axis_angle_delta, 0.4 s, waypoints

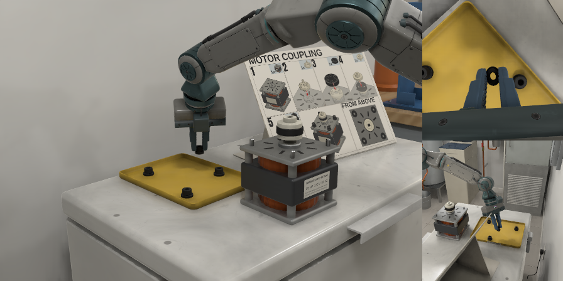R 722 148 77, 33 -28 -90, -64 -77 1, 14. Camera -86 934 423, 67 -68 -29, -72 -69 -2

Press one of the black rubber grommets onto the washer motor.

position: -10.9 2.6 8.0; rotation: 0.01 0.01 1.00 26.8; gripper: 1.2
